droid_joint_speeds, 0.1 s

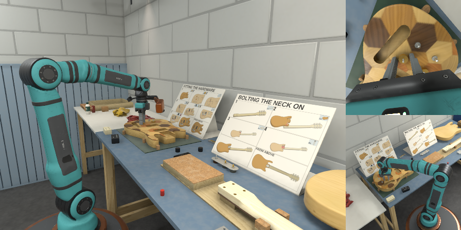R joints -14 -13 116 0 77 65, 506 114 64, 0 0 -100, 77 64 0, 33. Camera -194 -1032 405, 62 76 -22, 77 -63 0

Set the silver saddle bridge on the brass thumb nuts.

[-0.01, -0.02, -0.13, 0.00, 0.15, 0.01, 0.70]
